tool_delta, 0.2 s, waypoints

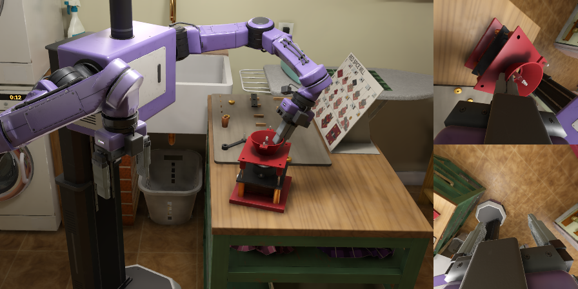R -165 543 828, 0 100 0, -62 0 -78, 94. L 217 673 1273, -42 90 -12, -87 -43 -24, 6. Base. Camera 851, 2 48 88, 100 -4 0

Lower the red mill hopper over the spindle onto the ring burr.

R499500500 L500500503499500500494 B500500500
